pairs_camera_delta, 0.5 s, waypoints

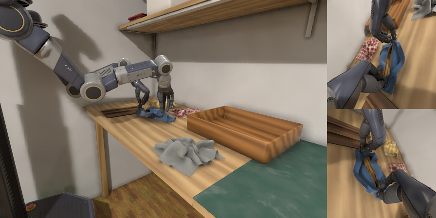R -8 3 886, -2 99 13, 11 -13 99, 0, tips 15 36 126, 20 49 125, 8 50 127, -13 47 122, -28 49 109. L -128 -26 995, -14 95 26, -99 -14 -3, 0, tips 13 -47 123, 22 -49 125, 3 -45 124, -13 -47 122, -28 -49 109. Base. Camera 1070, 1 -96 -27

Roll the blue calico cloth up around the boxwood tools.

R: position x=+9 y=-2 z=-1 rotation rx=-1.1 ry=+1.6 rz=+1.0 grip=+1 thumb thumb_x=+3 thumb_y=+33 thumb_z=-15 index index_x=+0 index_y=-17 index_z=-7 middle middle_x=-3 middle_y=-12 middle_z=-6 ring ring_x=+0 ring_y=+0 ring_z=+0 little little_x=+0 little_y=+1 little_z=+0 | L: position x=+1 y=-5 z=+10 rotation rx=+0.1 ry=-2.5 rz=+0.4 thumb thumb_x=+5 thumb_y=-23 thumb_z=-12 index index_x=-3 index_y=+16 index_z=-7 middle middle_x=+2 middle_y=+6 middle_z=-4 ring ring_x=+0 ring_y=+0 ring_z=+0 little little_x=+0 little_y=+0 little_z=+0
